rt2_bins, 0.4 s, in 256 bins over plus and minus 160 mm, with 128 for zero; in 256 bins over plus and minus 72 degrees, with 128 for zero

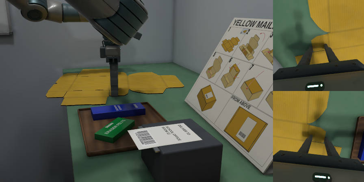R 558 54 14, 2 4 -100, -49 -87 -5, 52. L 715 337 14, -3 -6 -100, -48 -87 6, 51. Base. Camera 119 -777 290, 52 81 -29, 84 -54 -1

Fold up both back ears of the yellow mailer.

0 148 125 129 129 128 137 155 129 135 129 128 128 136 156 128 128 128
